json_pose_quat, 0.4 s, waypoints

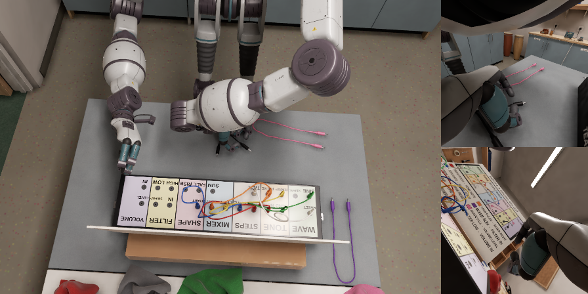R 676 -283 158, 92 -12 -37, 38 39 84, 12, tips 24 35 133, 26 81 135, 9 54 93. L 482 66 18, 36 49 -79, 79 -61 -2, 12, tips 24 -36 133, 26 -81 135, 9 -54 93. Base. Camera 1063 -10 1194, -43 0 -90, -5 100 3
{"right": {"position": [0.676, -0.283, 0.158], "rotation": [0.494, 0.485, 0.670, 0.269], "gripper": 0.012, "thumb": [0.024, 0.035, 0.133], "index": [0.026, 0.081, 0.135], "middle": [0.009, 0.054, 0.093]}, "left": {"position": [0.482, 0.066, 0.018], "rotation": [0.150, -0.851, -0.415, -0.286], "gripper": 0.012, "thumb": [0.024, -0.036, 0.133], "index": [0.026, -0.081, 0.135], "middle": [0.009, -0.054, 0.093]}, "base": [0.000, 0.000, 0.000]}

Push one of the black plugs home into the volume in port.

{"right": {"rotation": [0.494, 0.484, 0.671, 0.268]}, "left": {"position": [0.491, 0.079, -0.002], "rotation": [0.151, -0.850, -0.416, -0.286], "index": [0.026, -0.080, 0.135], "middle": [0.009, -0.055, 0.093]}}
